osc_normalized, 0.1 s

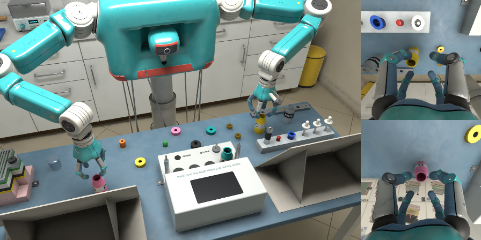R 424 -309 130, 0 0 -100, 71 71 0, 50, tips 0 -32 123, 31 0 123, 0 31 123, -31 0 123. L 306 333 137, 0 0 -100, 71 -71 0, 50, tips 0 32 123, 32 0 123, 0 -32 123, -31 0 123. Base. Camera 1068 -172 838, -74 18 -65, 25 97 -2

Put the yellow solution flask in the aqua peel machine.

[0.000, 0.000, 0.000, 0.000, 0.000, 0.000, 0.21, 0.000, 0.000, 0.000, 0.000, 0.000, 0.000, 0.000, 0.000, 0.000, 0.000, 0.000, 0.000, -0.033, 0.043, -0.047, 0.000, 0.000, 0.000, 0.20, 0.000, 0.000, 0.000, 0.000, 0.000, 0.000, 0.000, 0.000, 0.000, 0.000, 0.000, 0.000, 0.000, 0.000, 0.000]
